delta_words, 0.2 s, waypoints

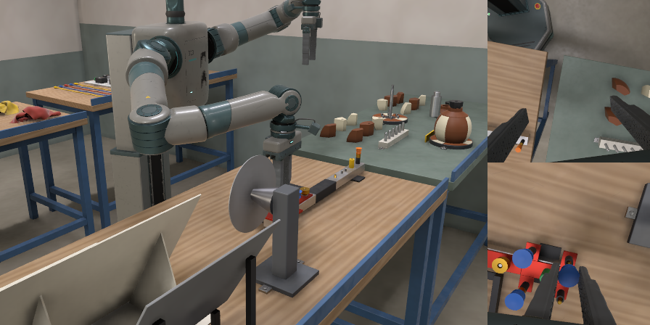R 98 533 1239, 0 100 0, -53 0 -85, 29. L 257 278 2001, 0 100 0, 31 0 95, 128. Base. Camera 648, 0 33 94, 100 1 0

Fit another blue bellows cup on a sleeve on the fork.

R right 2 down 12 near 2 tipaway 0 close 29 L right 0 B500500500
